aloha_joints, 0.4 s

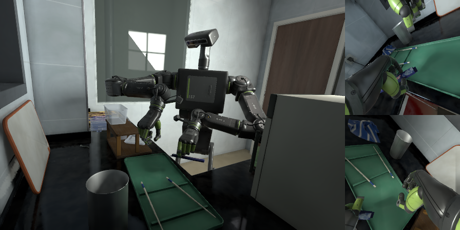R joints 78 46 -85 121 49 -91 100, 463 -163 936, -4 14 -99, 91 -41 -9, 7, tips 17 31 106, 18 63 107, 6 43 74, -10 41 66, -22 39 60. L joints 54 17 -89 119 2 -91 85, 409 -48 862, 26 -9 -96, -95 16 -27, 9, tips 18 -30 107, 18 -62 108, 6 -45 64, -10 -43 56, -22 -42 51. Torso joints 421. Base. Camera 1099 21 1214, -96 -17 -23, -19 98 7
[0.939, 0.302, -1.559, 2.069, 0.035, -1.592, 1.490, 0.09, 0.018, -0.030, 0.107, 0.018, -0.062, 0.108, 0.006, -0.045, 0.064, -0.010, -0.043, 0.056, -0.022, -0.042, 0.051, 1.370, 0.810, -1.481, 2.114, 0.858, -1.585, 1.752, 0.07, 0.017, 0.031, 0.106, 0.018, 0.063, 0.107, 0.006, 0.043, 0.074, -0.010, 0.041, 0.066, -0.022, 0.039, 0.060, 0.421, 0.000, 0.000, 0.000]

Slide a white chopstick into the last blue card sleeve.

[0.909, 0.319, -1.592, 2.122, -0.069, -1.752, 1.583, 0.00, 0.018, -0.036, 0.104, 0.019, -0.056, 0.105, 0.006, -0.045, 0.063, -0.011, -0.043, 0.056, -0.022, -0.042, 0.051, 1.320, 0.484, -1.512, 1.721, 0.885, -1.599, 1.834, 0.07, 0.018, 0.031, 0.105, 0.018, 0.063, 0.107, 0.006, 0.044, 0.074, -0.010, 0.041, 0.065, -0.022, 0.039, 0.059, 0.422, 0.000, 0.000, 0.000]
